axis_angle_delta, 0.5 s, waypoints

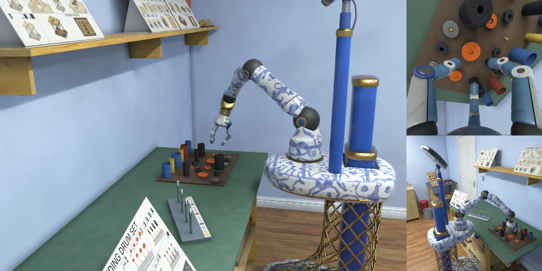R 530 -296 131, 26 20 -94, 95 9 28, 58, tips 0 -37 147, 32 18 147, -32 18 146. Base. Camera 43 1728 772, 26 -93 -28, -97 -26 -3

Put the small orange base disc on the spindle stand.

position: 2.2 -8.0 -4.9; rotation: -0.60 0.80 -0.01 19.3; gripper: 5.8; thumb: 0.0 0.0 0.0; index: 0.0 0.0 0.0; middle: 0.0 0.0 0.0
base: 0.0 0.0 0.0
